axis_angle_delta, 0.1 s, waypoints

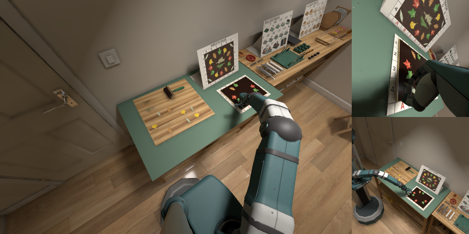R 670 435 36, 20 -15 -97, 59 80 0, 3, tips 17 32 106, 19 56 108, 6 44 71. Base. Head 58 60. Camera -24 230 788, 27 42 -87, 85 -53 0

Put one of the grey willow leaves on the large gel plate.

position: 0.3 -0.2 0.0; rotation: -0.04 -1.00 0.02 0.3; gripper: 0.1; thumb: 0.0 0.1 0.0; index: 0.0 -0.1 -0.1; middle: 0.0 0.0 0.0
base: -0.1 0.0 0.0
head: -0.9 -0.1
